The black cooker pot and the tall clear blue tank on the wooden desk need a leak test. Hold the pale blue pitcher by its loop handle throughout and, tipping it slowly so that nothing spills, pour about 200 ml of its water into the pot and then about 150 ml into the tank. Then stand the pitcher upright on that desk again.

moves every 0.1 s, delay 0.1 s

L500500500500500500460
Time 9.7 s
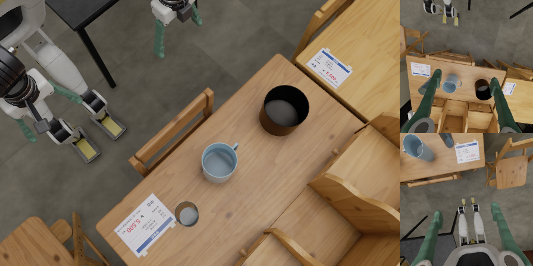C573 R409700320500600500429500430124e346610283 L483703377500600500571500570124e480619449

L501502499500502499460
L502504498499506498460
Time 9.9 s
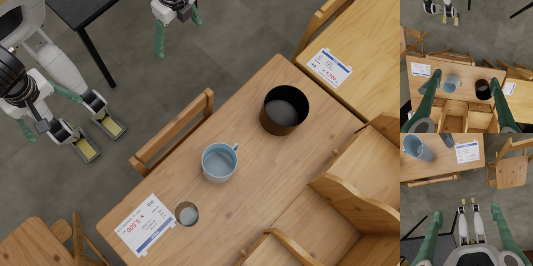C573 R409700320500600500429500430124e346610283 L483703377500600500571500570123e481619449

L503507497497510497460
L504510496496514495460
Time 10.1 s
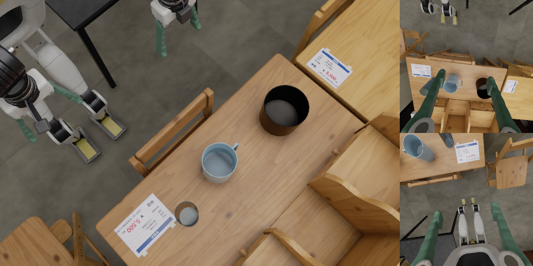C573 R409700320500600500429500430124e346610283 L484704376502600499575499566099e481619449

L506514494496519493460
L508518492496524491460
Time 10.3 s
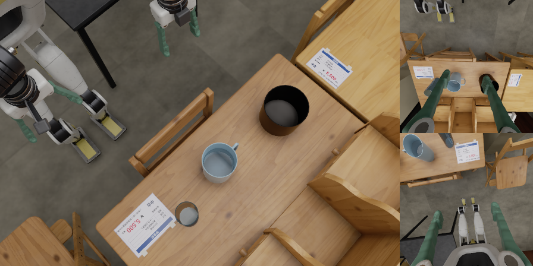C573 R409700320500600500429500430124e346610283 L485706375506600496582498557084e481621450

L509521490496527490460e505509508
L509523490496529488460e504509507
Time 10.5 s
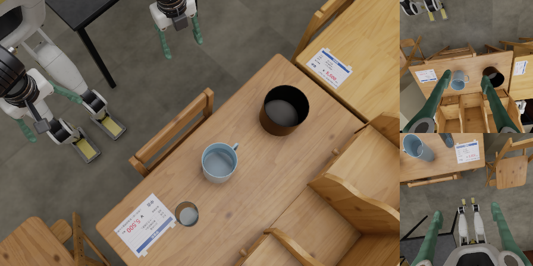C573 R409700320500600500429500430124e346610283 L486710373511599491591493540073e483623451

L509523490497530486461e507513506
L509523490498530485500e512522504
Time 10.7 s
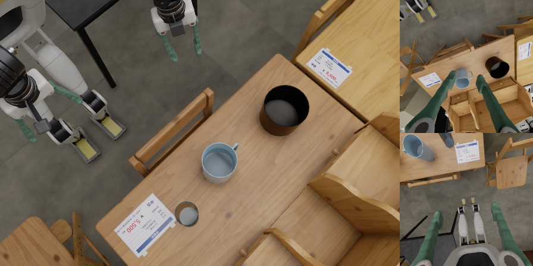C573 R409700320500600500429500430124e346610283 L488716371518597486597485520045e484624452

L510523489499530484500
L511524489500529483500
